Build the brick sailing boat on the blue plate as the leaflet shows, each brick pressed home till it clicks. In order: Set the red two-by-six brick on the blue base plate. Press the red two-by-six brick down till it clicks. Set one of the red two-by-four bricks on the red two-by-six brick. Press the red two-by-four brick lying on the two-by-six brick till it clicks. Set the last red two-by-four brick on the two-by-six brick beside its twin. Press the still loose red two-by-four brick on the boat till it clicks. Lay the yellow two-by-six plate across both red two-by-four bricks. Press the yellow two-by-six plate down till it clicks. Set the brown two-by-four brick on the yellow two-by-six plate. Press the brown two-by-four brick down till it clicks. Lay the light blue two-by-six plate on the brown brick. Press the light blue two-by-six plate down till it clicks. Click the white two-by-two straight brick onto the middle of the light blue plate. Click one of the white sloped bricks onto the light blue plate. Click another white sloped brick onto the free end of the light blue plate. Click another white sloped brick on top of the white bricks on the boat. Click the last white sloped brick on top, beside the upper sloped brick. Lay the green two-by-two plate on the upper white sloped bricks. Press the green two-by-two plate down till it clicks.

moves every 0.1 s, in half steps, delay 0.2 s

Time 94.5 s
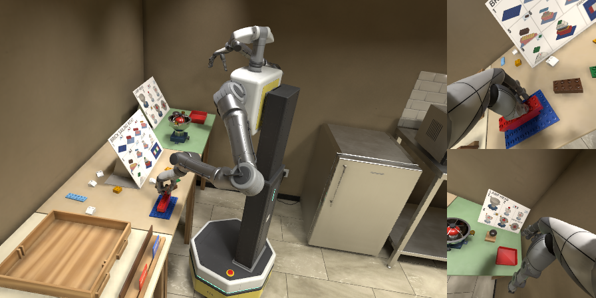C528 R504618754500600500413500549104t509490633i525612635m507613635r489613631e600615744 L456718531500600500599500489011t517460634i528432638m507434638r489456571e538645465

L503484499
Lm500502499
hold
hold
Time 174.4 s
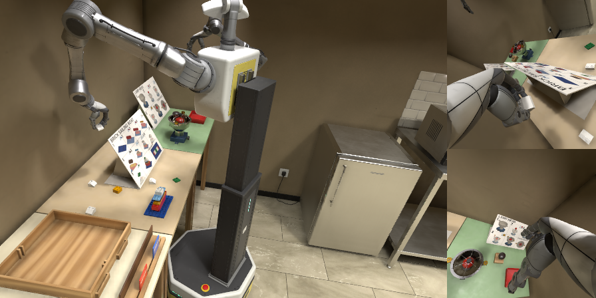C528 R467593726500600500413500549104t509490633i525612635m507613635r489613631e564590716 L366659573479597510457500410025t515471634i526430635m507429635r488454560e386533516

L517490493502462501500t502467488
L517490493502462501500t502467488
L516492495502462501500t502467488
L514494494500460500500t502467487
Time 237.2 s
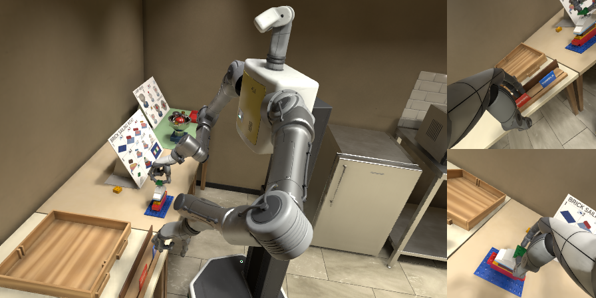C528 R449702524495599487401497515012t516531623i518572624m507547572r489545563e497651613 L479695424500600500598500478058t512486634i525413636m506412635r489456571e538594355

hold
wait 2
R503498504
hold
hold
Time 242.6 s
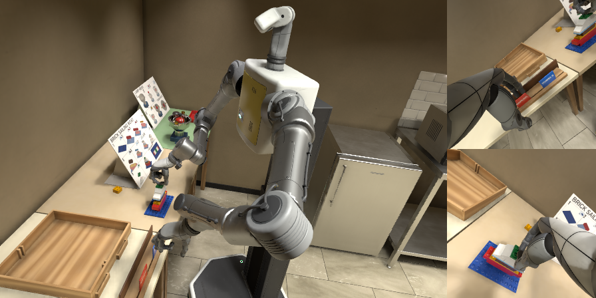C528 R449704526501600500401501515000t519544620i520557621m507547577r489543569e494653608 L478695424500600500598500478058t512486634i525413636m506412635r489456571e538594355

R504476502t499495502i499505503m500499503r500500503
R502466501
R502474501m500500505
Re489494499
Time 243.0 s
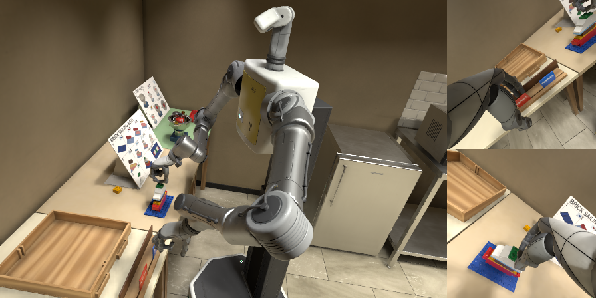C528 R449700526500600500401500515000t518541622i519560623m507546578r489543570e493653609 L479695424500600500598500478058t512486634i525413636m506412635r489456571e538594355

hold
hold
hold
R504480502t499498500i499503500
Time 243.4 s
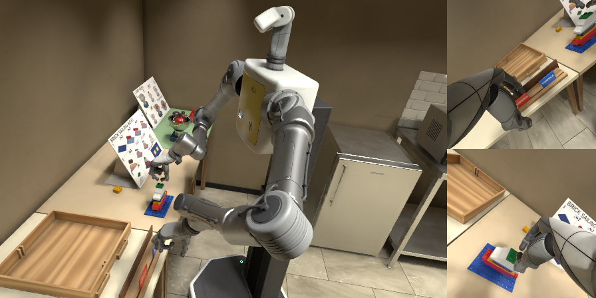C528 R449699526500600500401500515000t518539622i519562624m507547580r489543571e492652609 L479695424500600500598500478058t512486634i525413636m506412635r489456571e538594355

R504460502t499494500i499506500
R504442502t499491500i499509500
R512434504t498489500i499510500e483492498
R533430510t498489500i498511500e491496500
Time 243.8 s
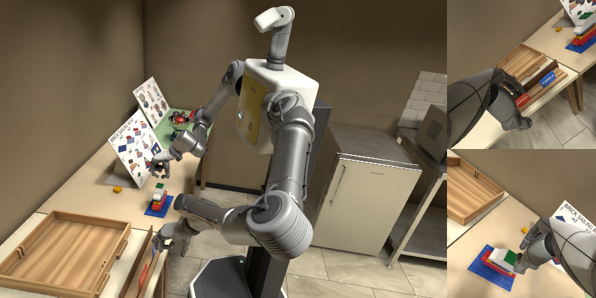C528 R449692526500600500401500515006t517535622i518567624m507547580r489543571e491651609 L479695424500600500598500478058t512486634i525413636m506412635r489456571e538594355

R555434515t498489500i498511500e504502502
R577448521t498489502i499511502e528512503
R582458519t497487506i499511505e584544484
R536462509t497488509i500511509e595562454
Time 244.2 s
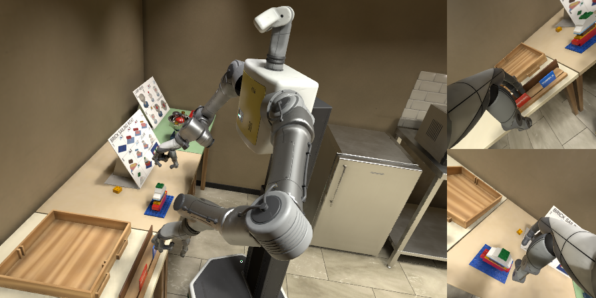C528 R459678528500600499401500515027t515521623i516581624m507547580r489543571e492652609 L479695424500600500598500478058t512486634i525413636m506412635r489456571e538594355

R480462495t497486509i500511509e576566420
R442468486t498488506e538552412
R434478484i500506502e512536419
R442484486t500499500e497522436
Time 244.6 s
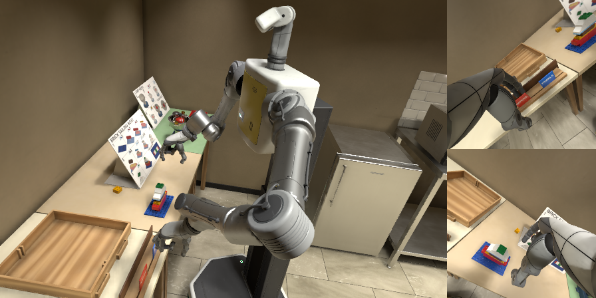C528 R459671528501600499401501515051t511504633i516596635m507547580r489543571e508664597 L479695424500600500598500478058t512486634i525413636m506412635r489456571e538594355

R455488491e497516449
R477492497e499508470
hold
hold
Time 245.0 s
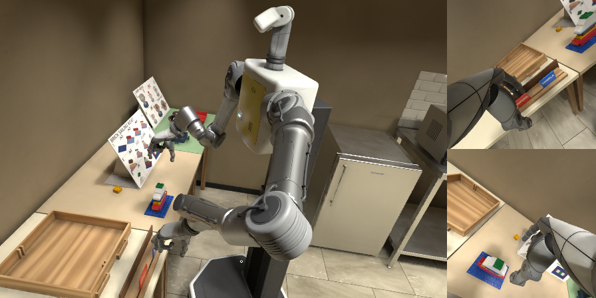C528 R449668526501600500401501515053t511504634i516599635m507547580r489543571e508667586 L478695424500600500598500478058t512486634i525413636m506412635r489456571e538594355

hold
hold
hold
R501500503
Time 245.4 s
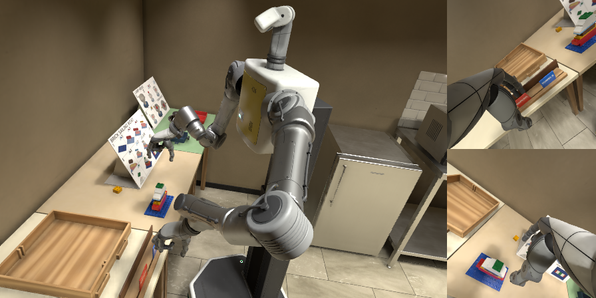C528 R449668526501600500401501515053t511504633i516599635m507547580r489543571e508667586 L479695424500600500598500478058t512486634i525413636m506412635r489456571e538594355

R501500503
hold
hold
hold
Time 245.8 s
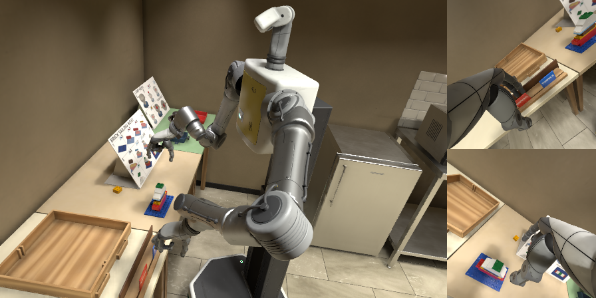C528 R449669526501600500401501515053t511504633i516599635m507547580r489543571e508667586 L479695424500600500598500478058t512486634i525413636m506412635r489456571e538594355

hold
hold
hold
hold
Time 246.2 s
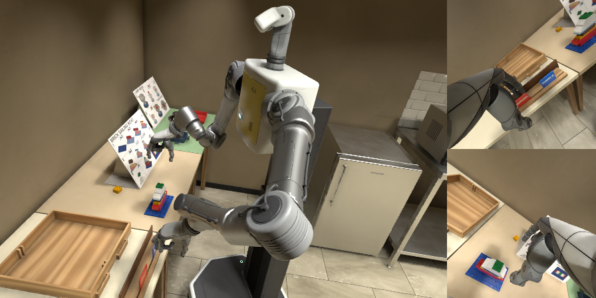C528 R449669526501600500401501515053t511504633i516599635m507547580r489543571e508667586 L479695424500600500598500478058t512486634i525413636m506412635r489456571e538594355

done
